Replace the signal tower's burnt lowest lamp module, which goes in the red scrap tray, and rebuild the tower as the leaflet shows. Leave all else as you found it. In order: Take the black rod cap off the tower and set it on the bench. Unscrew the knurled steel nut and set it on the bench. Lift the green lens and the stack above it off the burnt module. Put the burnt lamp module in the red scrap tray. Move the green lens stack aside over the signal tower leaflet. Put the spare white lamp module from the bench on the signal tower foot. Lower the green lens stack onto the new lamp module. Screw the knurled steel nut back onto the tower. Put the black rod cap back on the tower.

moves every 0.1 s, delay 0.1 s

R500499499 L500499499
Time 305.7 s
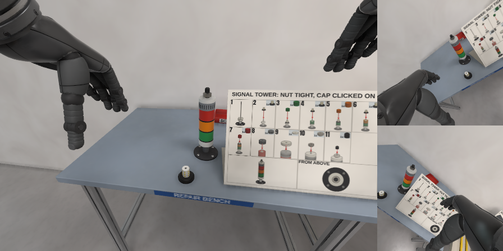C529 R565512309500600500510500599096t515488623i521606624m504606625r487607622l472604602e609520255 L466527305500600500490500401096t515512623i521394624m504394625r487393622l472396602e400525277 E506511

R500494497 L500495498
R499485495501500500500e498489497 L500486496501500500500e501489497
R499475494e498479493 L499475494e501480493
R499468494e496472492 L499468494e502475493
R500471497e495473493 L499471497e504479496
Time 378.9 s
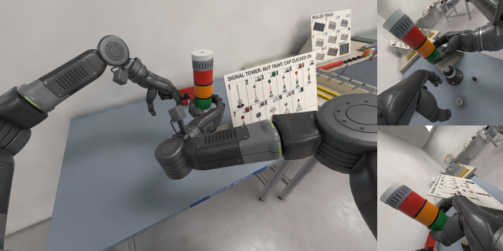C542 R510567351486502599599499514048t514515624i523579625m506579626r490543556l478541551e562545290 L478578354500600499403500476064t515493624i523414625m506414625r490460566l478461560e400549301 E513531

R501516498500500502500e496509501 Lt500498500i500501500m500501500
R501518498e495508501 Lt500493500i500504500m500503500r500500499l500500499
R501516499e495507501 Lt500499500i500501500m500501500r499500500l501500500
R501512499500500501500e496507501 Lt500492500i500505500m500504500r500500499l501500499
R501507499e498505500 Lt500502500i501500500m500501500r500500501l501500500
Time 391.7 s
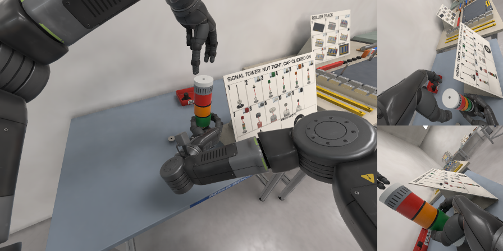C542 R510585351487502599599502513048t515515625i523579625m505578625r490543556l478541551e558553291 L509538353500600499454499411072t515497625i524410625m506410626r490460565l479461559e430518305 E513531

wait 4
L501499499
L501499500
hold
hold
hold
R501502499t503539488i499480496m500481494 L494499498501503500500t500495500i500506500m500506500
R501505499t502535490i499483497m500483495 L486499499501506500500t500490500i500511500m500511500e486502498
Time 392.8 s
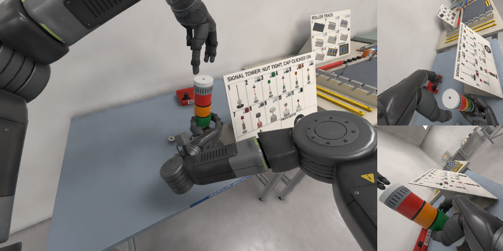C542 R510585351487502599599502513048t515515624i523579625m506579625r490543556l478541551e558553291 L509538354500600499454499411072t515497625i524410625m506410626r490460566l478461559e430518305 E513531

R500510499t502531492i499485498m500484496 L473500500500511500500t500489500i500512500m500512500
R500512499t502529493i499486498m500485496 L464500500500515500500t500490500i500511500m500510500
R500511499t502527494i499487498m500486496 L459504500500518500500t500492500i500505500
R500506499t502526495m500487497 L461508500500519500500t500498500i500504500
R500502500t502525495i500488498 L467514500500519500500t500497500
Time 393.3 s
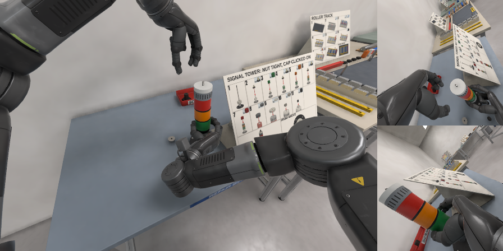C542 R511590351487502599599502513049t514515624i523579625m506579625r490543556l478541551e557556291 L496539354500600500438500422045t515484625i524424625m506424626r490460566l478461559e417523303 E513531

R501501500t502525495 L473518499500519500500t500498499i499503499m500503499
R500501500t502524496m500488497 L479523499500519500500t500490498i499505499m500506498r500499498l501499499
R500502499t503524496i499489499 L483528499500519500500t500498500i500501500m500501500r500499500l500499501e484521498
R500504499500500499500e496500500 L487533499500519500500t500501501i500498501m500498501e487521499
R501504499 L490536499500519500500t500504501r500500501l500500501e490523500
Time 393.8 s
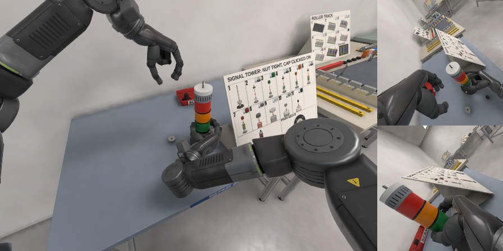C542 R510592352487502599599503513049t514514624i524578625m507579625r490543556l478541551e557557291 L483550354500600500416500446033t515477624i523429625m506429624r490459565l479461559e406534301 E513531

R501501499500500499500 L492536499500519500500t500502500e493523501
L493536499500517500500e495520501
L495531499500513500500
L498526499500508500500
Rm499489497 L499522499
